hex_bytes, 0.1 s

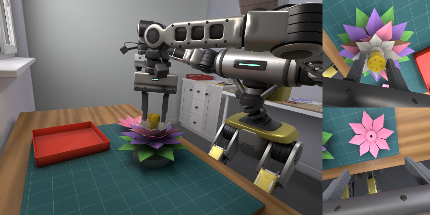R -58 111 714, 0 100 0, -52 0 85, 110. L -9 159 478, 0 100 0, -99 0 11, 41. Base. Camera 1057, 2 26 96, 100 -7 0

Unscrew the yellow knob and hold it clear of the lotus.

8008008008008008000008008008007FC7FEA9CA02800800800
